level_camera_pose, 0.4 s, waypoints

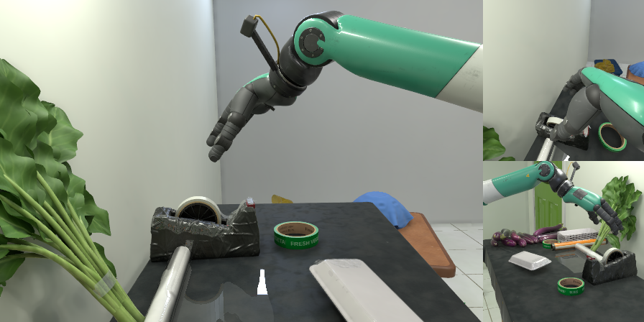R -48 110 696, -62 78 -4, -7 0 100, 104, tips 21 -4 153, 30 121 155, 5 121 155. Camera 1033, -1 20 98, 100 3 0
R488528424438578496493500600104t500500500i500500500m500500500

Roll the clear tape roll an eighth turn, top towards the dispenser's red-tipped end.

R488528424438578496493500600119t500490498i500509499m500510499
